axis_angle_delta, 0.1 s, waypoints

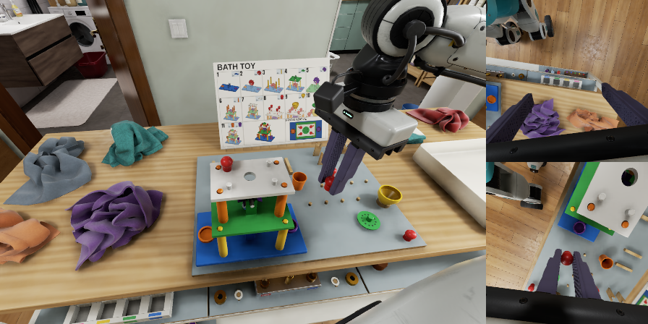R 326 -297 215, 1 0 -100, 100 0 1, 21. L 330 329 355, 0 0 -100, 0 100 0, 128. Base. Head -24 43. Camera 146 -34 521, 67 -30 -68, -41 -91 0

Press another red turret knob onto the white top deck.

right position: 2.5 8.0 5.1; rotation: 0.05 -0.01 -1.00 7.6; gripper: 0.0
left position: 0.0 0.0 0.0; rotation: -0.98 0.15 0.12 0.1
base: 0.0 0.0 0.0
head: -0.2 0.0
